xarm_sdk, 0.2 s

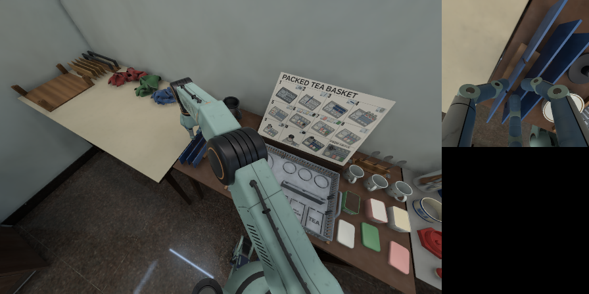R 369 575 111, 0 0 -100, 0 -100 0, 22, tips 0 -19 146, 16 9 147, -16 9 147. Base. Head 28 58. Camera 34 243 698, 47 25 -85, 48 -88 0
arm.set_servo_cartesian([368.8, 575.5, 111.0, 180.0, -0.3, -0.2])
arm.set_gripper_position(130)
arm.move_thumb(0.0, -19.3, 146.4)
arm.move_index(16.2, 9.1, 146.8)
arm.move_middle(-16.4, 9.1, 146.8)
base.move(0.0, 0.0, 0.0)
head.move(28.4, 57.7)

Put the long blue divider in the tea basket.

arm.set_servo_cartesian([370.7, 574.2, 91.0, 180.0, -0.2, -0.2])
arm.set_gripper_position(133)
arm.move_thumb(0.0, -19.4, 146.4)
arm.move_index(16.5, 9.3, 146.9)
arm.move_middle(-16.6, 9.3, 146.9)
